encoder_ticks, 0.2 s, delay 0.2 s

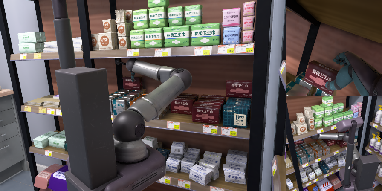R joints -6 72 95 79 -135 51 84, 555 546 1090, 32 55 -77, 76 34 56, 74, tips 15 2 124, 21 91 126, 4 92 125, -13 92 121, -27 92 108. Torso joints 612. Base. Camera -391 -607 1330, 64 73 -25, 74 -67 -7
1981,2867,3126,2950,515,2624,3003,74,15,2,124,21,91,126,4,92,125,-13,92,121,-27,92,108,612,0,0,2048

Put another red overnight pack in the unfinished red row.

1936,2879,3125,2886,527,2582,2997,75,15,2,124,21,91,126,4,92,125,-13,92,121,-28,93,108,612,0,0,2048
